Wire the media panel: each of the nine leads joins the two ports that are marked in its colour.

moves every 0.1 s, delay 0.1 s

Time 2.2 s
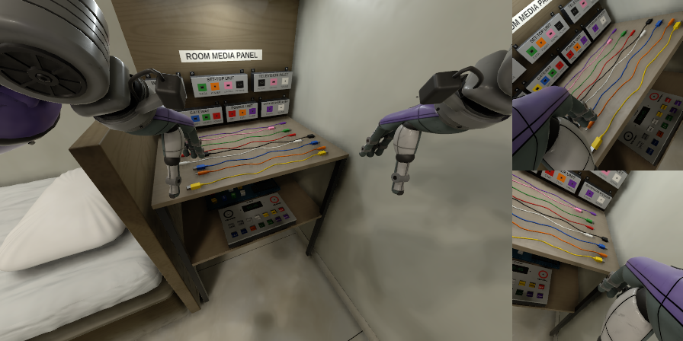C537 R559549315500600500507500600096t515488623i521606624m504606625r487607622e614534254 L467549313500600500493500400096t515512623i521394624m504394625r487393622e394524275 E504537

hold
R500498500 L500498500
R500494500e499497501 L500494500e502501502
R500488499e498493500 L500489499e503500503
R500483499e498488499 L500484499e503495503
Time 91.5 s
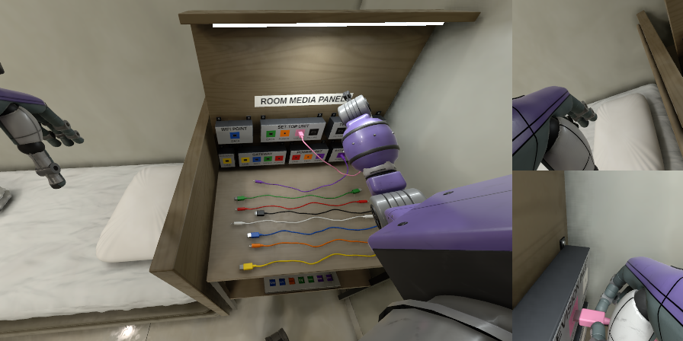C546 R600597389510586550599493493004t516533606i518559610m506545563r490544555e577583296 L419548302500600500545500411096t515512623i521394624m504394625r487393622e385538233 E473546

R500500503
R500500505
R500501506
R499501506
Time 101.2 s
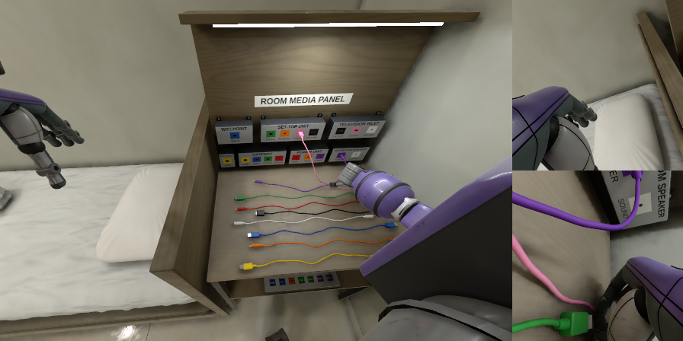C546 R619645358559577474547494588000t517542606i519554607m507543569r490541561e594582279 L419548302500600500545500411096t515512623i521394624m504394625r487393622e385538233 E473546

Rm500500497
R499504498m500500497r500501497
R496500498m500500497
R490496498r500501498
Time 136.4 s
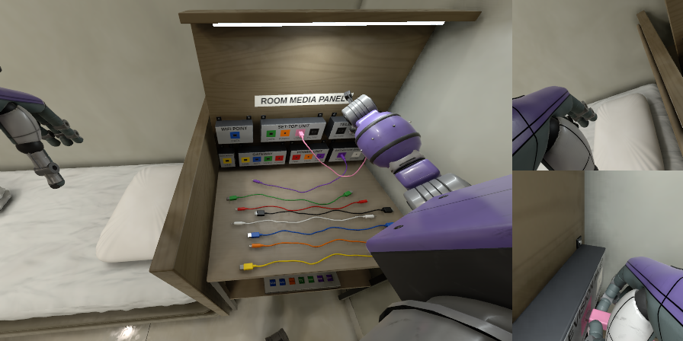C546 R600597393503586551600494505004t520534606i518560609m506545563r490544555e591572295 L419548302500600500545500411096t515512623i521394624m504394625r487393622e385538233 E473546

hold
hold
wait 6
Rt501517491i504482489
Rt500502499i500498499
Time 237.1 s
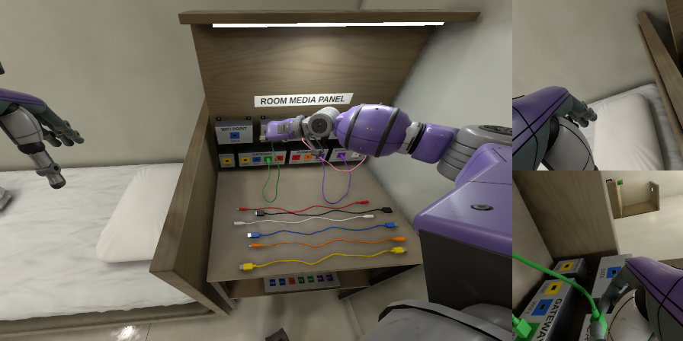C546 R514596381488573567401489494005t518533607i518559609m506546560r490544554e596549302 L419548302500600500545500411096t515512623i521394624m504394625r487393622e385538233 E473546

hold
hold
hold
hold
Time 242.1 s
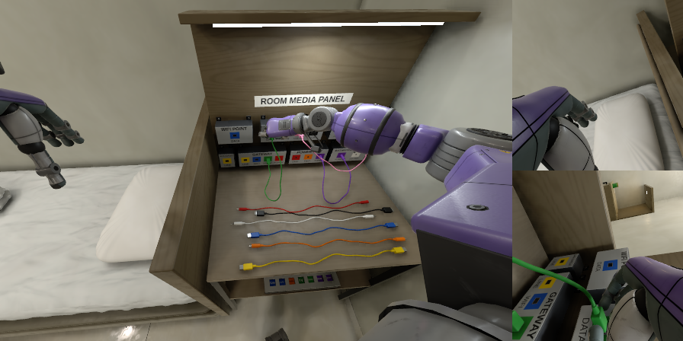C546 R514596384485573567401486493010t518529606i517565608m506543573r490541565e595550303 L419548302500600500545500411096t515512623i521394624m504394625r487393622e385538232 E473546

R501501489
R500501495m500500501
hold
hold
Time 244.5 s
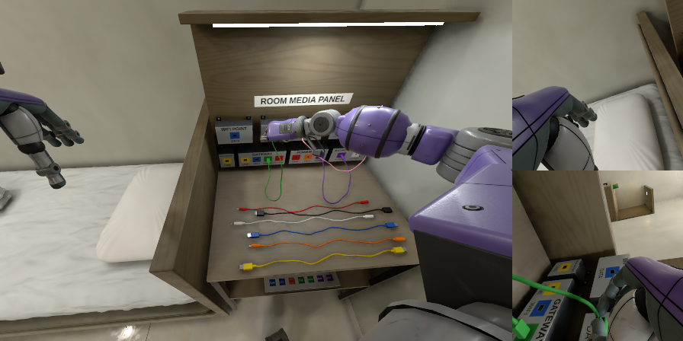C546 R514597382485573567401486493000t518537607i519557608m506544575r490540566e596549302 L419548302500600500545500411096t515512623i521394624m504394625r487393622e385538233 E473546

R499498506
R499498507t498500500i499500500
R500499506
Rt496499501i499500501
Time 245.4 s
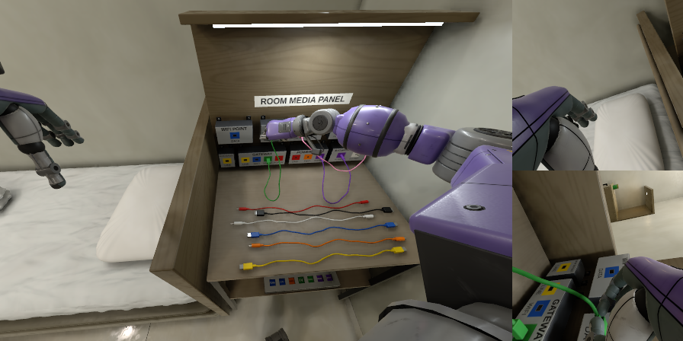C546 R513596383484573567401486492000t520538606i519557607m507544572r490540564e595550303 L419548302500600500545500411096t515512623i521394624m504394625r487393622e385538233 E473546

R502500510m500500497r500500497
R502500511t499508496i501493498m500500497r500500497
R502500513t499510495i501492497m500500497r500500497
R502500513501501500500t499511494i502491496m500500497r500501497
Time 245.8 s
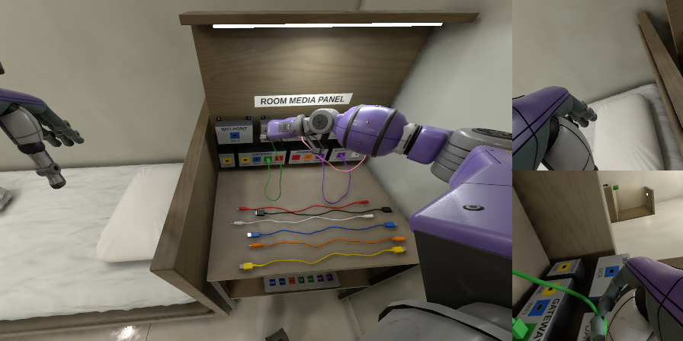C546 R514596384484573566401486492000t520537605i519556606m507544569r490540561e595550304 L419548302500600501545500411096t515512623i521394624m504394625r487393622e385539233 E473546

Rm500500497
Rm500500497r500501498
Rt498511494i500490496m500500497r500501498
R502501508i500490496
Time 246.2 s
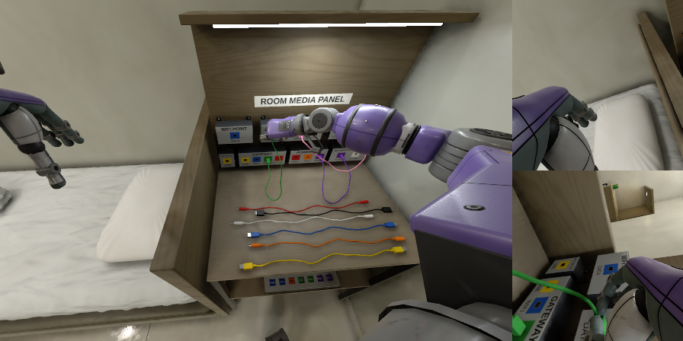C546 R514596385484573567401486492000t521538605i521556605m507544565r490541558e594551304 L419548302500600500545500411096t515512623i521394624m504394625r487393622e385539233 E473546

R502500507t499510495i501491497
R501499505t498504498i500498500m500500504r500499504
R501499503t497496502i499505502m500500506r500498506
R501499502t497493502i498507502m500500506r500498507
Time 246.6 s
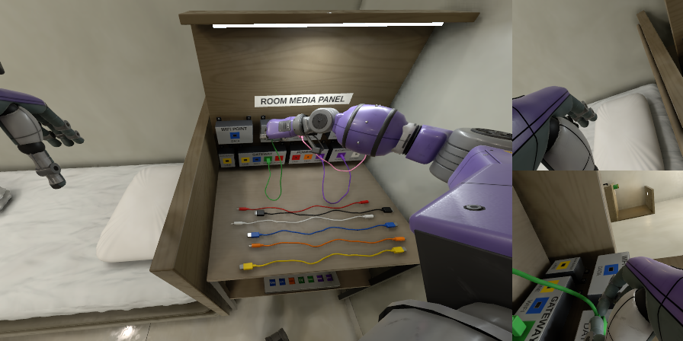C546 R514596384485573567401486492000t520537605i519556605m507544566r490541559e595550303 L419548302500600500545500411096t515512623i521394624m504394625r487393622e385538233 E473546

R500499502t497491503i498508503r500500506
Rt497491502i499508503m500500502
R500498502t497493501m500500502
R502495502i500501500m499500504
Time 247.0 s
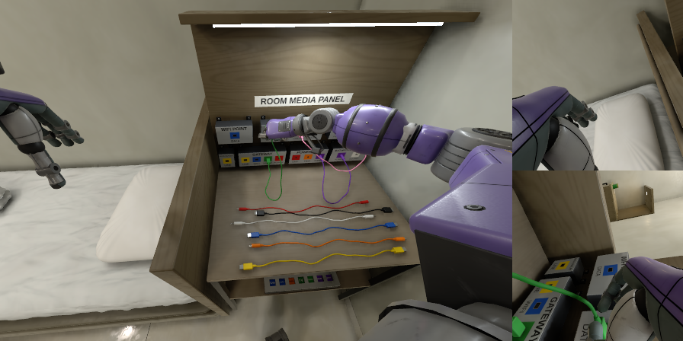C546 R513596384485573567401486493008t519531606i518565608m507544571r490540566e595550303 L419548302500600500545500411096t515512623i521394624m504394625r487393622e385538233 E473546

R503492502t498499500i500498499
R505492504t500502499
R505494505m500500501
R504498505t501502500
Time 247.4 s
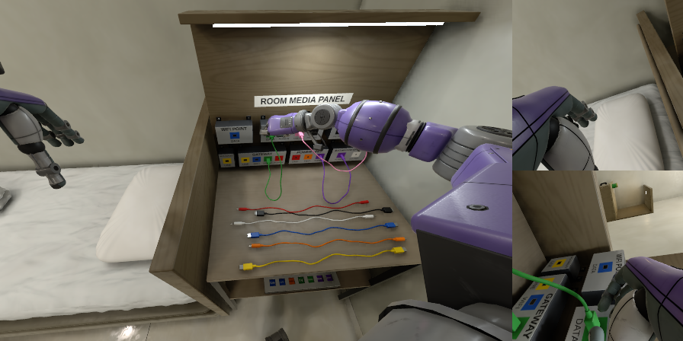C546 R515593385485573567401486493010t516529606i518564608m506544574r490540566e595549303 L419548302500600500545500411096t515512623i521394624m504394625r487393622e385538233 E473546

R502500503
R501501501
hold
hold
R502492494t500498500i500502500
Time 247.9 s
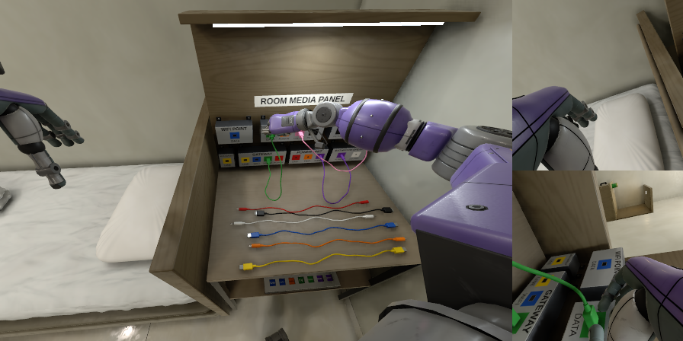C546 R516593386485573567401486493009t517530607i518564608m506543574r490540566e595549303 L419548302500600500545500411096t515512623i521394624m504394625r487393622e385538233 E473546

R503484486499502501500
R501483475495506505500
R497489465491510508500
R491499463488513510500
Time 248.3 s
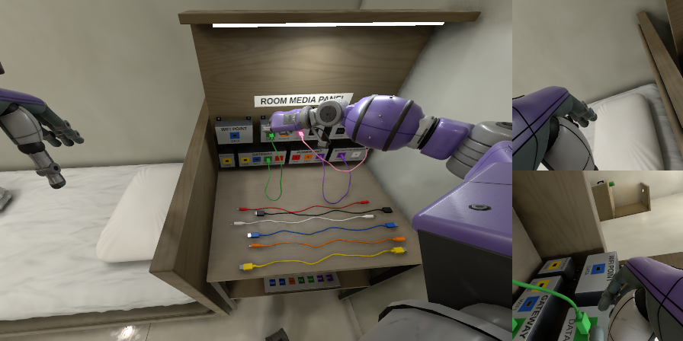C546 R516588381485574566401483497011t517529607i518566608m506544574r490540566e599546300 L419548302500600500545500411096t515512623i521394624m504394625r487393622e385538233 E473546

R487508466488513511500
R485514472487513511500
R485516477488513511500
R486517481488514511500
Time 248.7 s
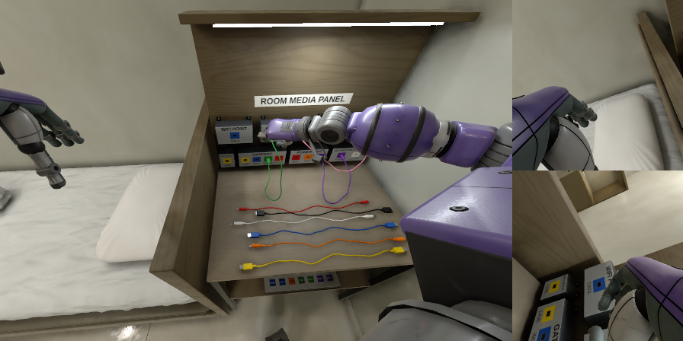C546 R512590367485582556406471517012t517528607i518566608m506544574r490540566e603544296 L419548302500600500545500411096t515512623i521394624m504394625r487393622e385538233 E473546

R488517484488514511500e496514500
R490517486488514510500
R490519487488513510500
R491519489488513510500
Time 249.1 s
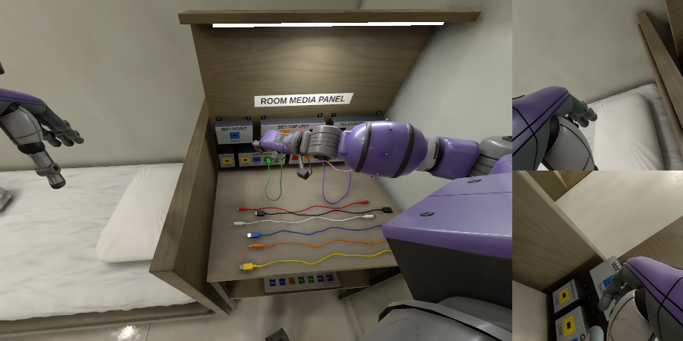C546 R507597359482588545417462541012t517528607i518566608m506544574r490540566e602550296 L419548302500600500545500411096t515512623i521394624m504394625r487393622e385538233 E473546

R492519489487513510500
R493518490488513510500
R493519489488514510500
R494519490488514510500
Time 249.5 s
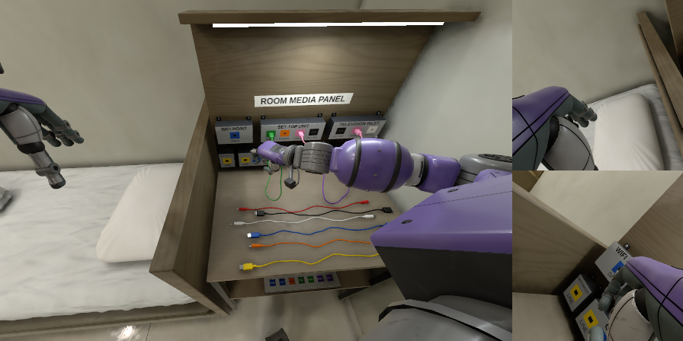C546 R503606353475592531434461564012t517528607i518566608m506544574r490540566e599561294 L419548302500600500545500411096t515512623i521394624m504394625r487393622e385538233 E473546

R494520489488514510500
R494520489488513510500
R494520488488513510500
R495521488488513509500
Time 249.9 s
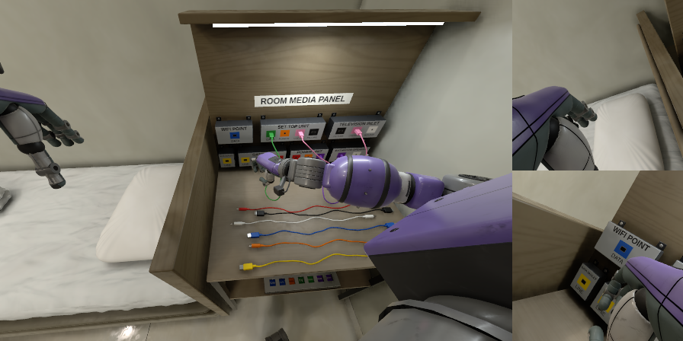C546 R500613349468592522451464579012t517528607i518566608m506544574r490540566e597568291 L419548302500600500545500411096t515512623i521394624m504394625r487393622e385538233 E473546

R495522487488513509500
R494523486488513509500
R494524485488514509500
R494527483488514509500e490524482
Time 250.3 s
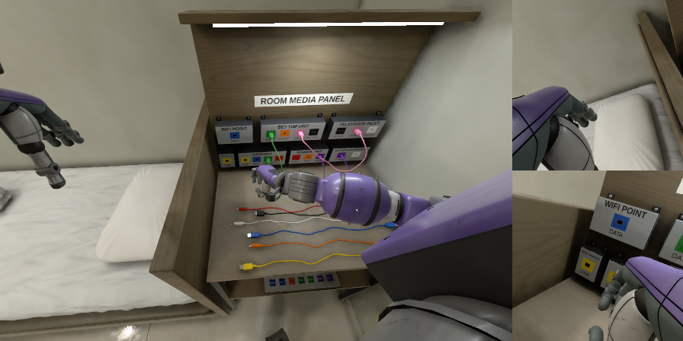C546 R497623343458590512474476593012t517528607i518566608m506544574r490540566e593580283 L419548302500600500545500411096t515512623i521394624m504394625r487393622e385538233 E473546

R494530482488514509500
R494531483489513509500
R495532484489512508500
R496528488493508506500
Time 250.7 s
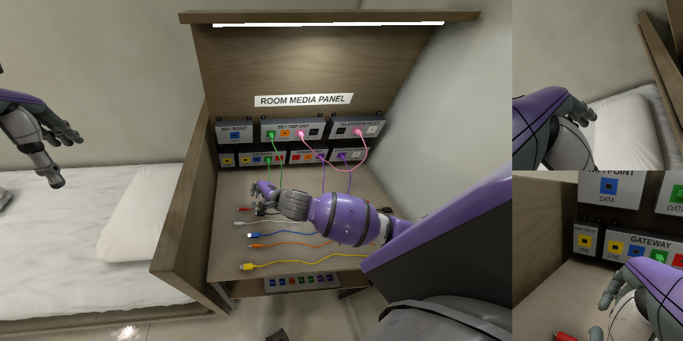C546 R495633336450586507492488599012t517528607i518566608m506544574r490540566e590587277 L419548302500600500545500411096t515512623i521394624m504394625r487393622e385538233 E473546

R498521493497503503500
R499511497499501501500
R500504499
hold
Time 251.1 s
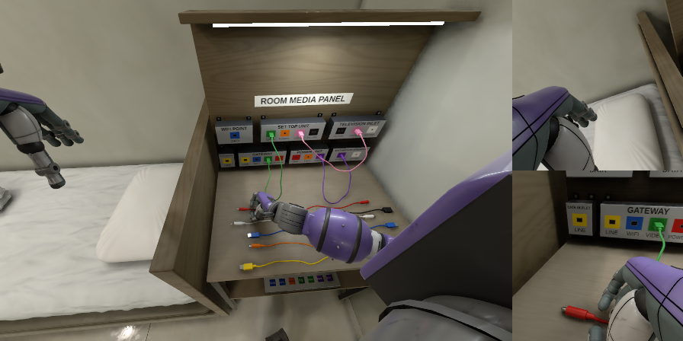C546 R494642333445583504500495600012t517528607i518566608m506544574r490540566e586592271 L419548302500600500545500411096t515512623i521394624m504394625r487393622e385538233 E473546

hold
R492499506
R485499510
R485504508
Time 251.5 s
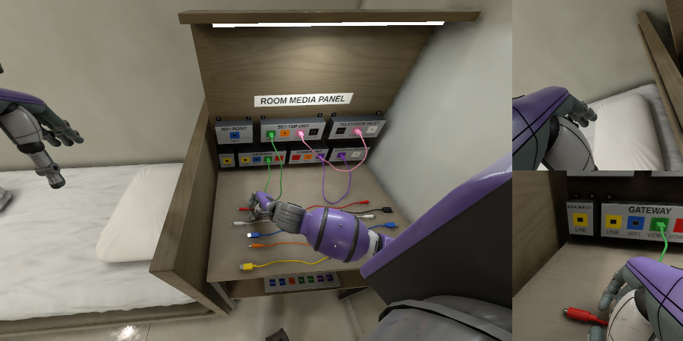C546 R492642334445583505500495600012t517528607i518566608m506544574r490540566e585593271 L419548302500600500545500411096t515512623i521394624m504394625r487393622e385538233 E473546

R490510503
R495511500
R498508500
hold
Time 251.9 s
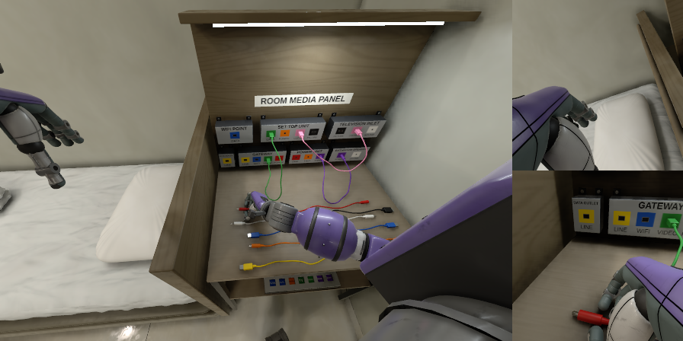C546 R488645336445583505500495600011t518528606i518566608m506544574r490540566e580596272 L419548302500600500545500411096t515512623i521394624m504394625r487393622e385538233 E473546

R500504500500500499500
Rt499499501
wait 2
Rt499502501i500497500
Rt499504501i500495500
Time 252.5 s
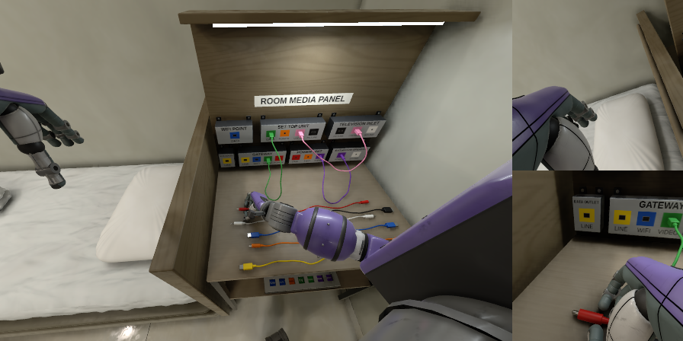C546 R488646336446584504500495600011t518529605i518566608m506544574r490540566e580596273 L419548302500600500545500411096t515512623i521394624m504394625r487393622e385538233 E473546

Ri500495500
Ri501495500
Rt499502501i501495500
Ri501495500
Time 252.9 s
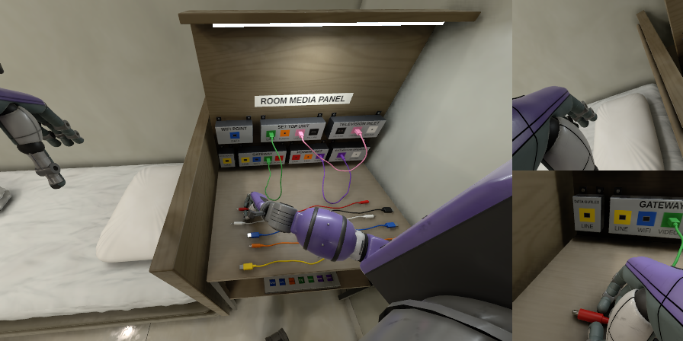C546 R488646336446584504500495600005t519532606i518560608m506544574r490540566e580596273 L419548302500600500545500411096t515512623i521394624m504394625r487393622e385538233 E473546

Rt499502501i501495500
Rt499503501i500497500
Rt499502499i500497498
Rt499508496i501491494m500500497r500500498
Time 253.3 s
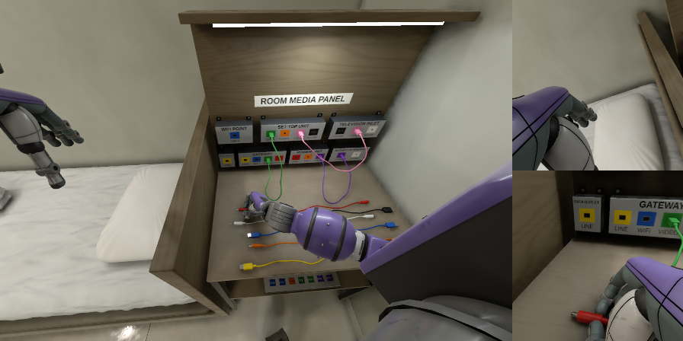C546 R488646336446584504500495600002t519533606i519557609m506544574r490540566e580596273 L419548302500600500545500411096t515512623i521394624m504394625r487393622e385538233 E473546

Rt500514493i503486491r500500497
Rt500515493i503485491m500500497
Rm500500497r500500497
Rm500500497r500500497
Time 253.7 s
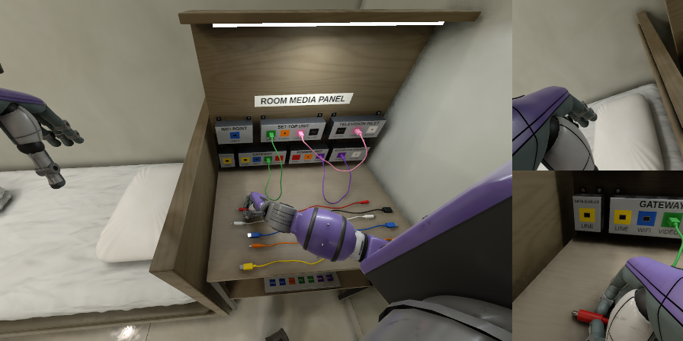C546 R488646336446584505500495600000t519534605i519555608m506544572r490541564e580596272 L419548302500600500545500411096t515512623i521394624m504394625r487393622e385538233 E473546

Rt500515492m500500497
Rm500500497r500500497
hold
Rm500500497r500501497
R501501500t501517490i504483488m500500497e502498503
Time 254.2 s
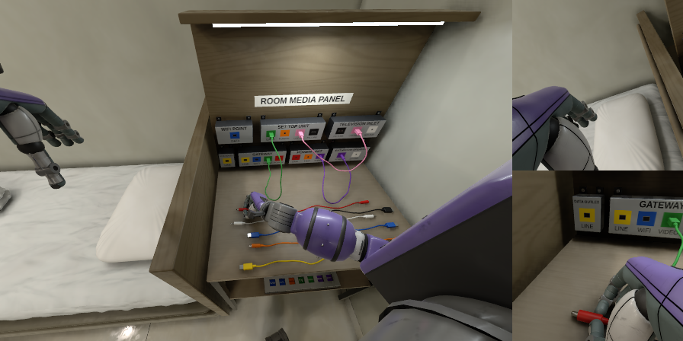C546 R488646336446584505500495600000t519535606i519555608m506544567r490541559e580596272 L419548302500600500545500411096t515512623i521394624m504394625r487393622e385538233 E473546

R501492498t501521487i504480485r500501498
R501483494t502522486i505479484m500501498r500501498
R503477486497504501500t502521487i505480486m500501498
R505480479494509501500t501517490i503483489r500501498
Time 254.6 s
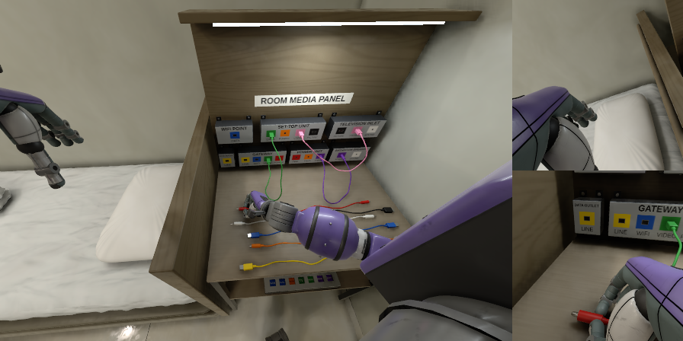C546 R488642334446584505500495600000t519535606i519555608m506544564r490542557e581595273 L419548302500600500545500411096t515512623i521394624m504394625r487393622e385538232 E473546

R507486476491514502500t501513493i503487492m500501498
R509492477489516502500t501515492i503486491r500501499
R512496481488517503500t501517490i503484489e499505483
R513498485489516503500t502519488i504482487m500500501r500500501e500503486
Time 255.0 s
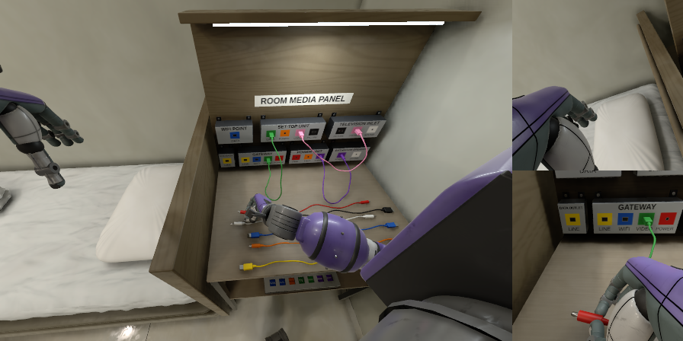C546 R491636326444583504517506598001t518535606i519555608m506545562r490543555e582597266 L419548302500600500545500411096t515512623i521394624m504394625r487393622e385538233 E473546

R515499490489516503500t502518489i504482488
R516500494489516503500t502514492i503486491m501500500r500501500
R516500497489517504500t501511494i502489493m500500499
R516500500489517504500
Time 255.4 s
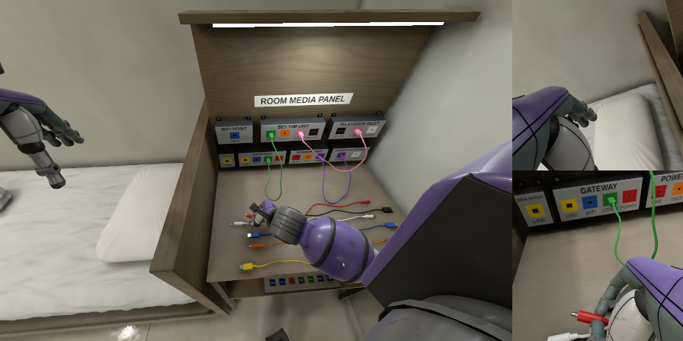C546 R497636321442581505539523589001t518535606i519555608m506545562r490543555e582598261 L419548302500600500545500411096t515512623i521394624m504394625r487393622e385538233 E473546

R515499501490517504500m500500501r500499500
R515499503490517504500
R514499503491517505500e496503495
R514499504492517505500
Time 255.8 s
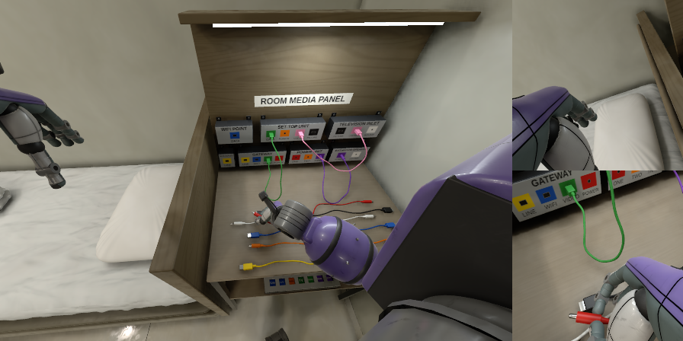C546 R504635322438578508559540571001t518534607i522555609m507545563r490543555e580600257 L419548302500600500545500411096t515512623i521394624m504394625r487393622e385538233 E473546

R514499504492517505500
R515499505492518505500
R515499505493518506500
R516499505495518506500
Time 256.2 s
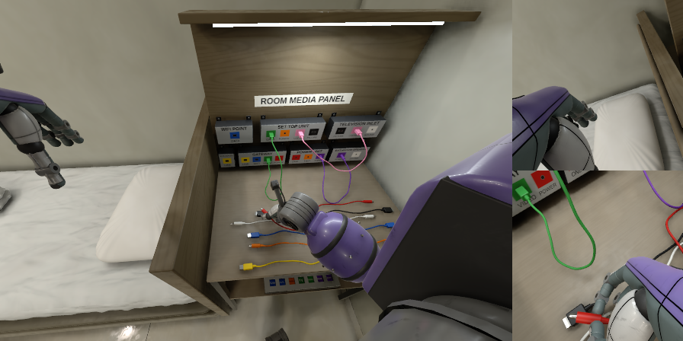C546 R509634323435574514569550552001t518534607i522555609m507545563r490543555e579601254 L419548302500600500545500411096t515512623i521394624m504394625r487393622e385538233 E473546

R516498505496519506500t503512494
R518497505496519506500e496502491
R519496505497519507500e498501490
R521494505498518507500
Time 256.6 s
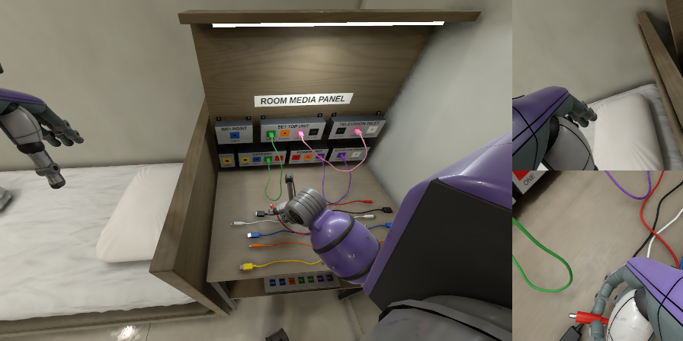C546 R517633326434569529575561527001t518534607i522555609m507545563r490543555e576603249 L419548302500600500545500411096t515512623i521394624m504394625r487393622e385538233 E473546

R523491503499518507500
R523488505500518507500t503512493
R518489513500515506500t503514492i499487492
R510491524500510504500t503512493i499488493
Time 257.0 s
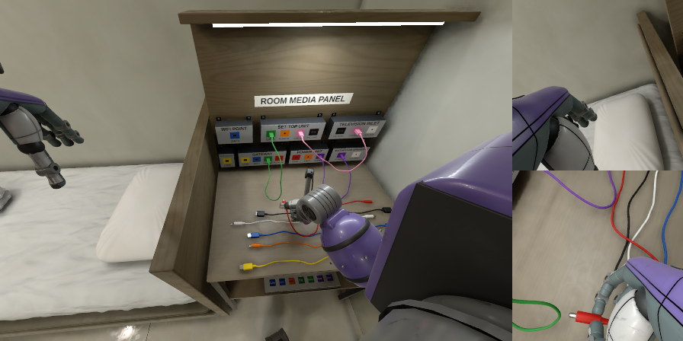C546 R526629329436563545572569507001t519534607i522555609m507545563r490543555e575604245 L419548302500600500545500411096t515512623i521394624m504394625r487393622e385538233 E473546

R502495532
R499498535t502512494i501489493e494501531
R497500536e495499533
R498500536t501513494
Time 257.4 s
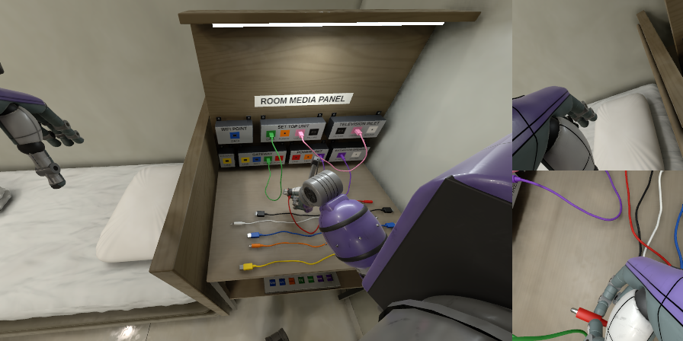C546 R527627342437561548571571502001t520534606i519555609m507545563r490543555e571604257 L419548302500600500545500411096t515512623i521394624m504394625r487393622e385538233 E473546

R497501536
R497502537t501515492i503487491r500500501
R497503536t499518490i504483488
R498502536t500520488i505481486
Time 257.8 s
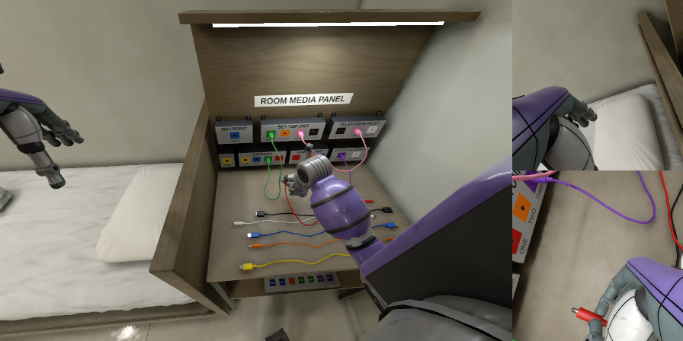C546 R526628357437561548571571502001t520535606i519555609m507546563r490543556e567603269 L419548302500600500545500411096t515512623i521394624m504394625r487393622e385538233 E473546

R498502537t501522486i505479484
R498503536t502524484i506478482e491491528
R497503533e492490526
R498502529
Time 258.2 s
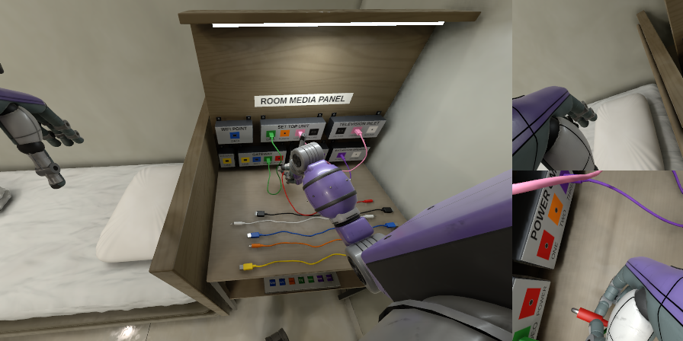C546 R525629370437561548571570503000t519535606i519555609m507545563r490543556e563600278 L419548302500600500545500411096t515512623i521394624m504394625r487393622e385538233 E473546

R499501523
R499501516
R499501508t502522486i505479484
Rt501518489i504482488m500500499r500501499
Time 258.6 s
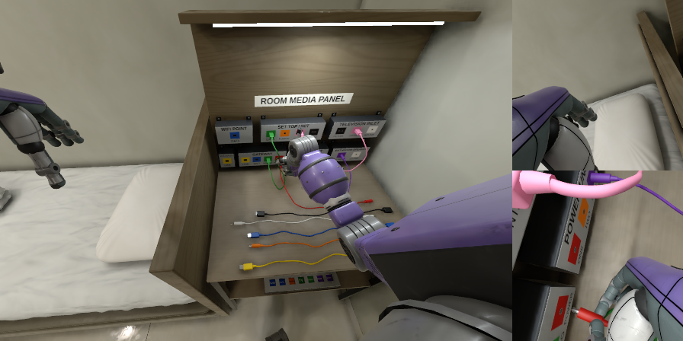C546 R524630380437561548571570503000t519535606i519555609m507546563r490543556e560597286 L419548302500600500545500411096t515512623i521394624m504394625r487393622e385538233 E473546

Rt501514492i503486491m500500498r500501498
R500499500t501512494i503487493m500500499r500500499
hold
Rm500500501
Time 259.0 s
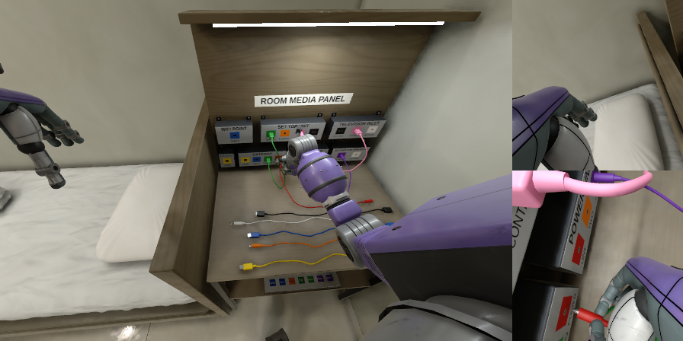C546 R524630381437561548571570503000t518535607i518555609m507546561r490544555e560597287 L419548302500600500545500411096t515512623i521394624m504394625r487393622e385538233 E473546

hold
hold
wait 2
R501499501501494500500
R502498503501489499500
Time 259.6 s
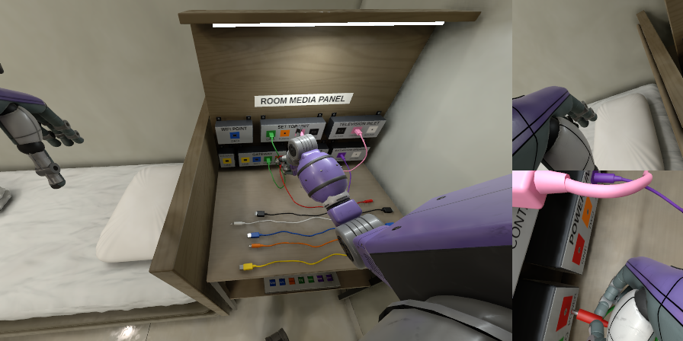C546 R524630381436561547571570505000t518535607i518555609m507546562r490543555e560597287 L419548302500600500545500411096t515512623i521394624m504394625r487393622e385538233 E473546

R503498504501491499500
R500499503500496500500
hold
hold
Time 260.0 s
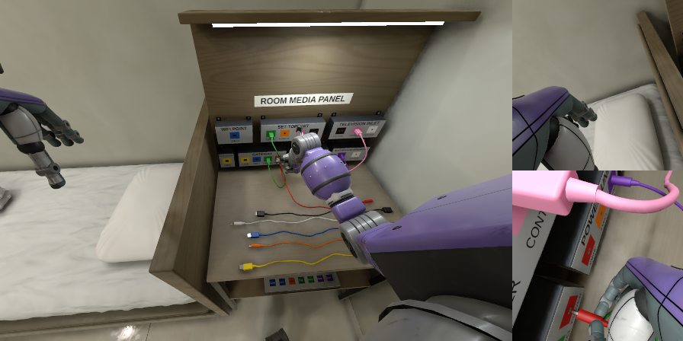C546 R524629382433561541571570511000t518535607i518555609m507546562r490543555e562595288 L419548302500600500545500411096t515512623i521394624m504394625r487393622e385538233 E473546

hold
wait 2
R500500500496499500500
R501500500492498500500
R501499501493498500500
